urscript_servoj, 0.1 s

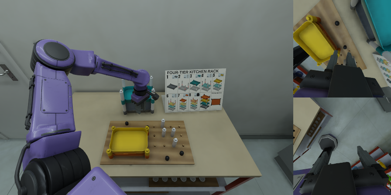R joints 165 -15 -52 100 52 -99 -23, 372 -454 475, 0 0 -100, 0 -100 0, 94. L joints 139 49 16 100 -39 -69 125, 482 374 174, -7 -3 -100, 100 -6 -7, 30. Torso joints 833. Base. Head 38 44. Camera 116 50 734, 57 44 -69, 61 -79 0
servoj([2.8762, -0.2680, -0.9045, 1.7523, 0.9079, -1.7324, -0.3962]) # right
rq_move(0) # right
servoj([2.4220, 0.8573, 0.2729, 1.7430, -0.6746, -1.2124, 2.1869]) # left
rq_move(175) # left
set_torso([0.833])
set_base([0.000, 0.000, 0.0000])
set_head([0.6564, 0.7612])

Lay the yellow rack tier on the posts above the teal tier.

servoj([2.8759, -0.2686, -0.9045, 1.7550, 0.9074, -1.7291, -0.3986]) # right
servoj([2.4584, 0.8446, 0.1996, 1.8020, -0.6876, -1.1344, 2.3786]) # left
set_torso([0.834])
set_head([0.6536, 0.7611])
